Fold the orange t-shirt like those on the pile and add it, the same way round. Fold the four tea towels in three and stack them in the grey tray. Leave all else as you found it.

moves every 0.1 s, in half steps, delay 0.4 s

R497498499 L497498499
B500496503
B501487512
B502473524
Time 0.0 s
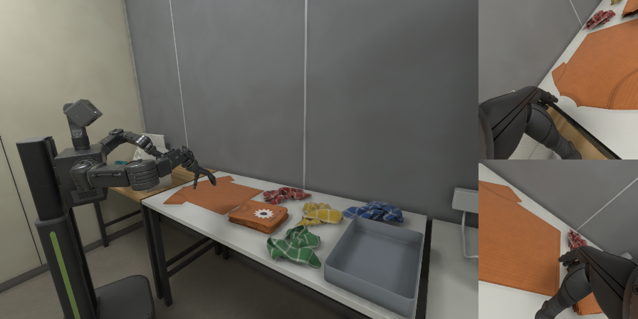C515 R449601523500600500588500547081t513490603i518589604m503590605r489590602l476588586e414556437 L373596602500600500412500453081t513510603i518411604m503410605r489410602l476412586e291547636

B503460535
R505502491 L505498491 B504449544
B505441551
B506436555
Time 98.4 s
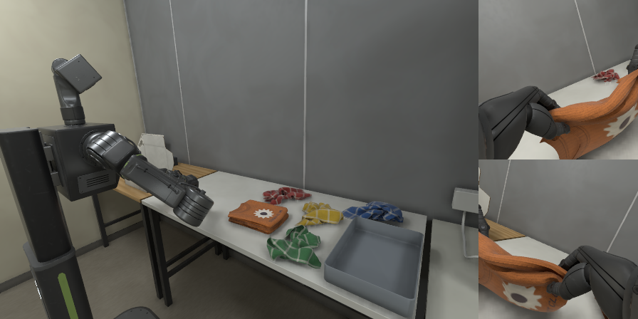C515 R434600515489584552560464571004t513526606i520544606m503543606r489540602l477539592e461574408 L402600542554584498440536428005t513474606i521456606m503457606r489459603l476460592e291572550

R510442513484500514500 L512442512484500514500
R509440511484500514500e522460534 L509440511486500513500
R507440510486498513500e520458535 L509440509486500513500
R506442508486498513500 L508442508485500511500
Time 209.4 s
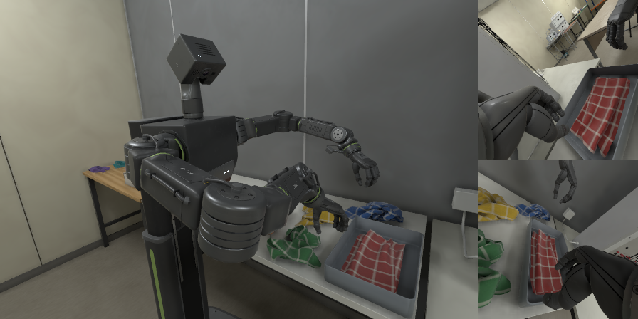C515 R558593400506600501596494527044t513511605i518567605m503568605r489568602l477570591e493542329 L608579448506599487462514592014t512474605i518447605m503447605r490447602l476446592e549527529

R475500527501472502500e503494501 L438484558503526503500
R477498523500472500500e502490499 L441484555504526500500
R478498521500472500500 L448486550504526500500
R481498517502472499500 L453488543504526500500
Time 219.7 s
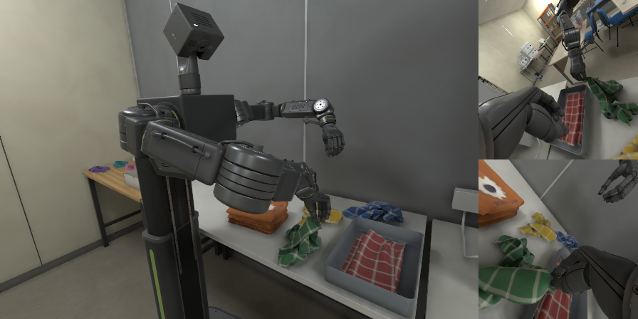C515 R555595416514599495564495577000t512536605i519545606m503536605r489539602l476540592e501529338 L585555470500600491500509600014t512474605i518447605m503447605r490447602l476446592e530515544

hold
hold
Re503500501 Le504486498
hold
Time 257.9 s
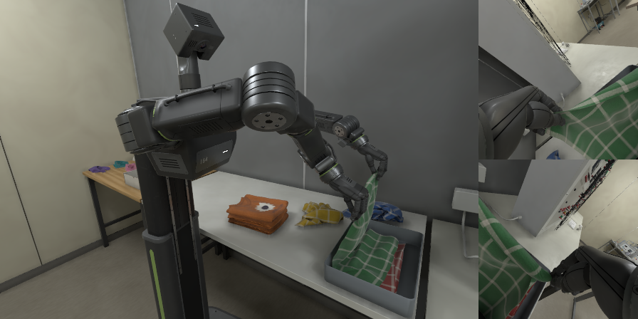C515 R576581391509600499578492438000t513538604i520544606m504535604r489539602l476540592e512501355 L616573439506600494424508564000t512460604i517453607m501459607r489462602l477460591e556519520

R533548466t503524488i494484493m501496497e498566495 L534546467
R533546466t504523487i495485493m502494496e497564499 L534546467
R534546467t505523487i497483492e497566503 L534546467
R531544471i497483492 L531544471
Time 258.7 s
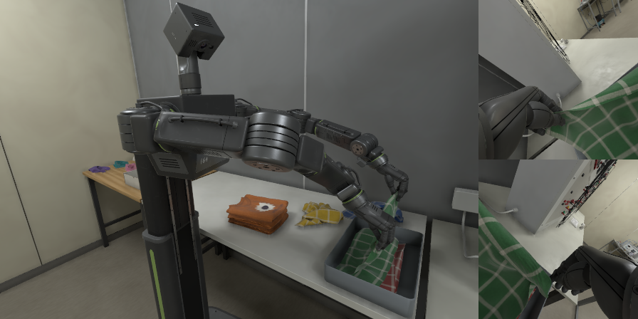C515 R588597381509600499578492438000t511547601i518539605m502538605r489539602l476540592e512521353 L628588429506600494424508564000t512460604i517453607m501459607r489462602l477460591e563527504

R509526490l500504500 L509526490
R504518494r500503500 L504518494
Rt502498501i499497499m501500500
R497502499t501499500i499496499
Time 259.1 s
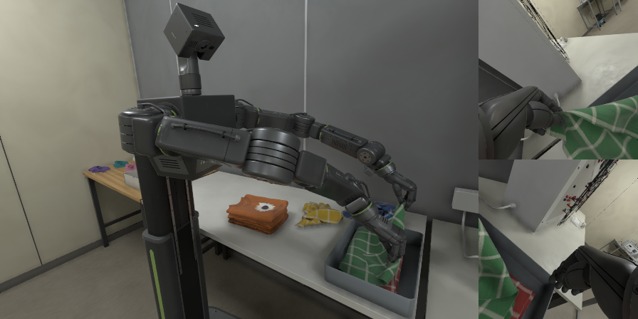C515 R591603378510600499578492438000t511547601i518540605m502538605r489539602l477540592e512527355 L632594426506600494424508564000t512460604i517453607m501459607r489462602l477460591e564530497

Rt500495500i500498499m500501500
Rt499490502i501501500m500502501
Rt499493501i501500500m500501501
Rt499495501m500501501
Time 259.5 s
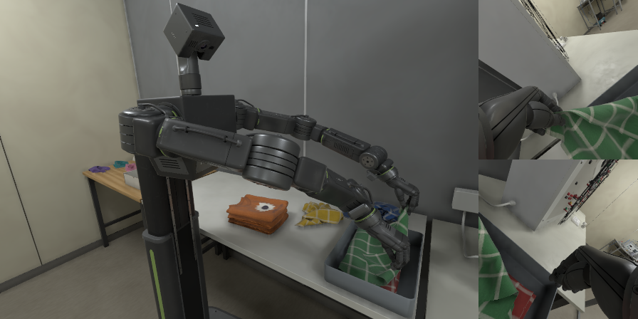C515 R592606377510600499578492438000t512546601i519542605m503540605r489542602l477543592e512528356 L633597425506600494424508564000t512460604i517453607m501459607r489462602l477460591e565532496

Rt498496501
Rt498496501i501501501 L495496498
R492492497507498497500t497490502i501506502m499506502r500505500l499505501 L492484497501498497500
R488486497514498492500t497479503i503514503m498516502r500513501l499511501 L487470495499494498500
R482480493519498489500t497471502i502523504m498521503r500516500l500520500 L480454494499492498500
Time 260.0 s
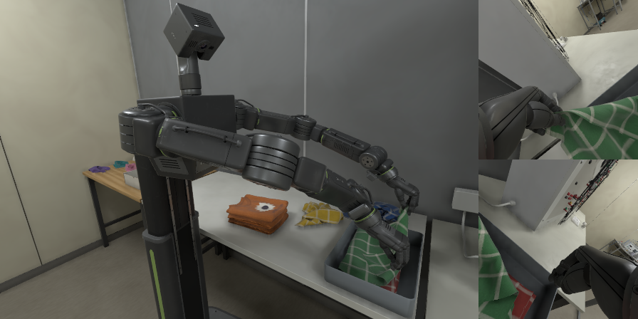C515 R592606377510600499578492438000t512545600i520540605m503539605r489542602l477544592e512529356 L633597425506600494424509564000t512460604i517453607m501459607r489462602l477460591e565532495

R477474493520498487500t497471502i502522503m498522502r500516500 L474442492499492498500
R473470494523496488500t499484500i500515501m501512499r500511499 L471432493499492498500
R472466495523496488500t501494501i499507499l501505499 L467422490498492496500
R471464493523496488500i499504498 L465416491498490496500e500468520
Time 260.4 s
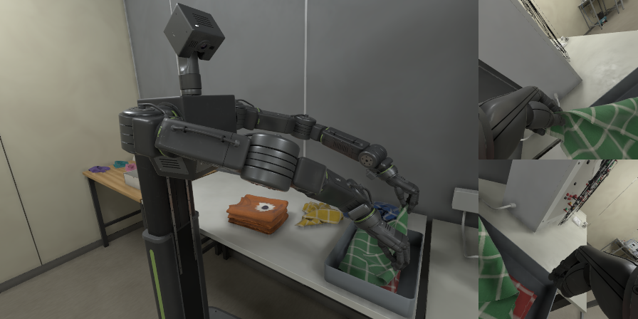C515 R592605377512599503578492439000t511536601i521546607m502548606r489550603l476551593e511528354 L632595425507600494423509563000t512460604i517453607m501459607r489462602l477460591e565531496

R468462492523496488500t502500501i498504498 L464410488499490498500e499464518
R465460491523496488500i498502498 L462408488499492498500e500462515
R465460491523496488500t501501501i498501499 L462406488499492498500
R465458491523498488500i499500499 L462406488499492498500
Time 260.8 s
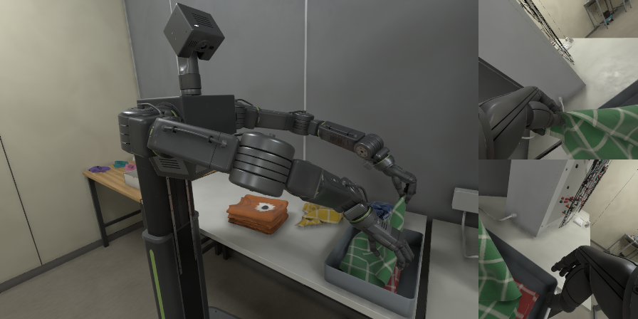C515 R588600377519597515579494439036t510514602i521562609m502564606r489564602l477565592e506526345 L628584423509599494420511559000t512460604i517453607m501459607r489462602l477460591e564527500

R466456493524498485500 L462408488497492499500
R464458494522498486500t501500500i500500499 L464410488497492499500
R464460494523496488500t501500501i499500499m501500500 L465414489499490498500
R466462493523496488500 L466418489501488497500
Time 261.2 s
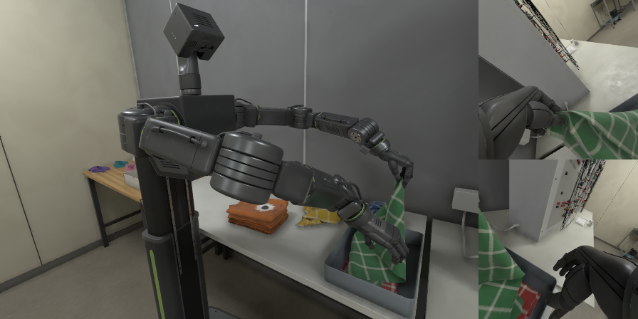C515 R584594376525593528580497440037t511514603i519564607m503564606r489564602l477566591e500524335 L623569422511599494417512555000t512460604i517453607m501459607r489462602l477460591e564522504

R466464493523496488500 L468420488500486496500
R469466494523496488500 L468420488500484496500e505464482
R470468496523498488500 L468420488499484494500
R472470497521502484500 L469418490501482493500e505452478
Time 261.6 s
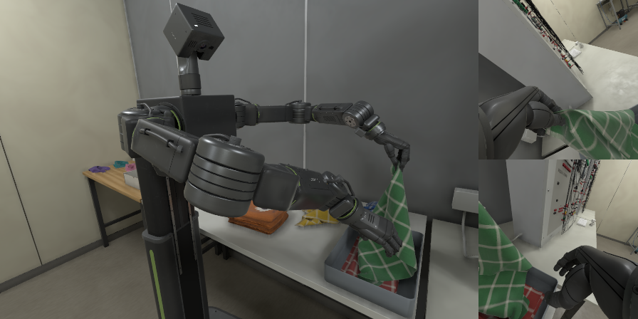C515 R579587375531587539580498441037t512515604i518564605m503564606r489564602l477566591e492524327 L618555420512599493415514550000t512460604i517453607m501459607r489462602l477460591e564517505

R472472497519506483500 L471420489501482493500e503440481
R473474499516510482500 L471420489501482493500e500426476
R473474499514512483500 L471420489500482496500e497422477
R472476501514514483500 L471422489500482496500e493418475
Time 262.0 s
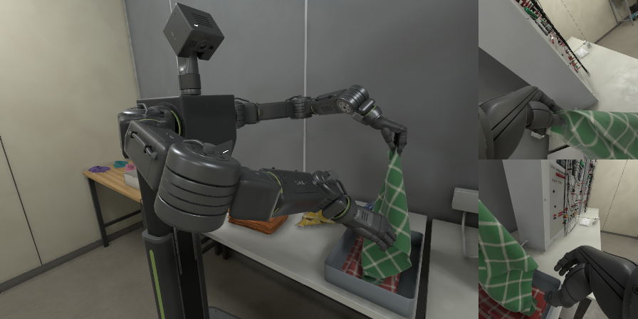C515 R574581374537577551581500442037t512515605i517564605m504564606r489564602l477566591e482525320 L613541418516599494411517542000t512460604i517453607m501460607r489462602l477460591e564510503

R472476501513514481500 L471422489500482496500e489418474
R472474501513514481500 L471426489501482493500e487422471
R472476501513514481500 L471430489501482493500e482418469
R472476501514514483500 L472434486501482493500e475414468
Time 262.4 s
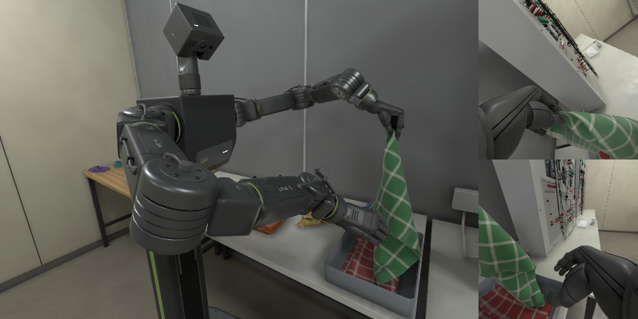C515 R570576374547569555577498437037t512515605i517564605m504564606r489564602l477566591e475530317 L608529416519598496407519533000t512460604i517453607m502460607r489462602l477460591e564498500

R474476501516514482500 L472440486501482493500e469410466
R474476501516514482500 L473446488501482493500m503510494e467416464
R473476503513514481500 L473452488500482496500e464420463
R473478503513514481500 L474460485500484496500e462426460
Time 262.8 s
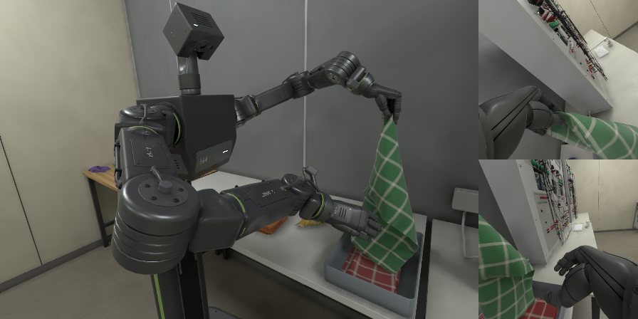C515 R567573374557561556572495431037t512515605i517564605m504564606r489564602l477566591e471534316 L605519414523597499406522525000t512460604i517453607m502460607r489462602l477460591e562489497

R474478505513514481500e468544508 L474464485500484496500e462430458
R476478504513514481500e466554513 L472468482502484495500e460436454
R477480503514514483500e464560518 L470470481502482495500e458440451
R477480502513514481500e463560521 L469470479502482495500e458444449
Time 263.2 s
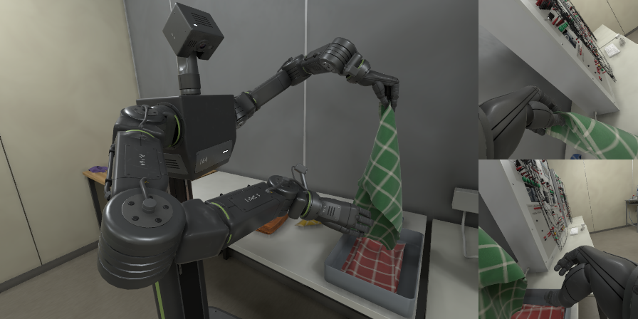C515 R563568374568549555565494425037t512515605i517564605m504564606r489564602l477566591e465540316 L601510411526597502404525514000t512460604i517453607m502460607r489462602l477460591e556472490

R477482502513514481500e465560524 L469472479502484495500e455448448
R477482503513514481500e465560529 L469474479503484497500e452452447
R480484504513514481500e466560533 L469476479503484497500e452456447
R480484504516514482500e468560536 L471476478501484497500e451460445
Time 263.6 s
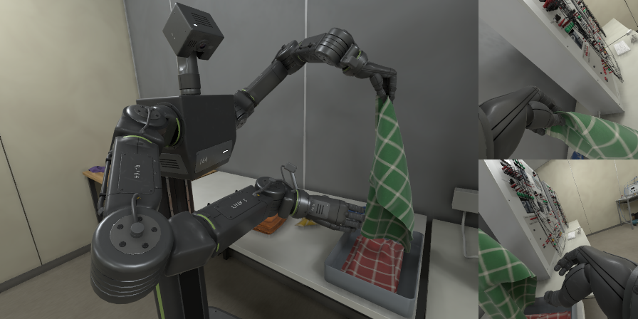C515 R560565375575539553560494420037t512515605i517564605m504564606r489564602l477566591e461546318 L597505409528596504404528507000t512460604i518452607m502460607r489462602l477460591e551464485

R482486504516514482500e468560541 L471478478500484496500e451464445
R482488504513514481500e469560544 L471480480500484496500e450468448
R485488505513514481500e470560551 L472482482502484495500e450472448
R485488505513514481500e472560554 L476484485502484495500e453476449
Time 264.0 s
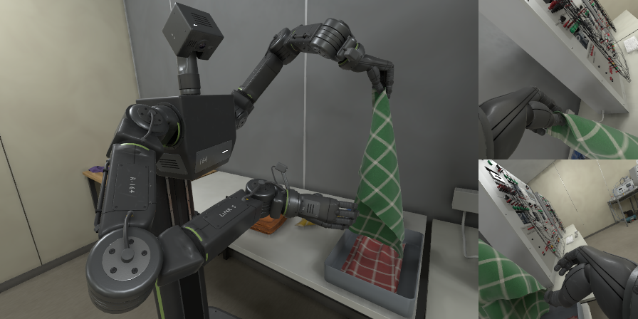C515 R557562375582527550553495415037t512515605i517564605m504564606r489564602l477566591e455555322 L592502405529595508404529498000t512460604i518452607m502460606r489462602l477460591e543456477

R487490506513514481500e471560559 L478486486502484495500e454480450
R489492505514514483500e472560565 L482488488500484496500e457484451
R491494504514514483500e475556568 L485490491501484497500e460488454
R493496503510510487500e482542552 L489492494501488497500e472494467
